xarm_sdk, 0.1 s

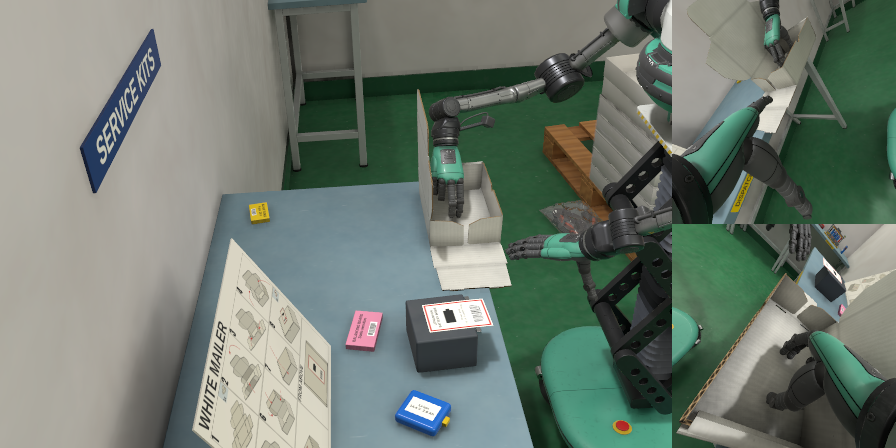R 502 -41 867, 2 0 -100, 3 100 1, 65, tips 15 7 124, 24 86 125, 6 87 125, -10 40 67, -21 39 60. L 341 295 892, 9 -10 -99, -66 74 -14, 96, tips 17 31 114, 27 -143 97, 4 -154 101, -18 -145 97, -39 -123 85. Base. Camera 710 1475 1830, 4 -83 -55, -100 0 -7
right.set_servo_cartesian([501.8, -40.8, 867.1, 179.7, 0.9, 178.5])
right.set_gripper_position(574)
right.move_thumb(15.1, 6.9, 124.4)
right.move_index(23.7, 86.3, 125.4)
right.move_middle(6.5, 87.3, 125.3)
right.move_ring(-9.7, 40.2, 66.5)
right.move_little(-21.1, 38.8, 59.6)
left.set_servo_cartesian([340.7, 295.2, 892.2, -172.0, -0.1, -138.0])
left.set_gripper_position(850)
left.move_thumb(17.2, 31.3, 113.9)
left.move_index(26.7, -143.5, 96.8)
left.move_middle(4.1, -153.8, 101.4)
left.move_ring(-17.7, -145.2, 97.0)
left.move_little(-38.5, -123.4, 84.6)
base.move(0.0, 0.0, 0.0)

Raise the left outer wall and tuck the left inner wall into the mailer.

right.set_servo_cartesian([499.9, -45.0, 853.9, 179.9, 0.3, 178.3])
right.set_gripper_position(441)
right.move_thumb(15.1, 13.9, 124.4)
right.move_index(23.7, 82.3, 125.4)
right.move_middle(6.5, 83.3, 125.2)
right.move_ring(-9.7, 40.2, 64.5)
right.move_little(-21.1, 38.8, 57.6)
left.set_servo_cartesian([311.2, 293.4, 861.9, -171.0, -0.6, -132.5])
left.move_thumb(17.0, 31.1, 114.2)
left.move_index(26.8, -144.0, 96.2)
left.move_middle(4.1, -154.3, 100.9)
left.move_ring(-17.9, -145.0, 96.9)
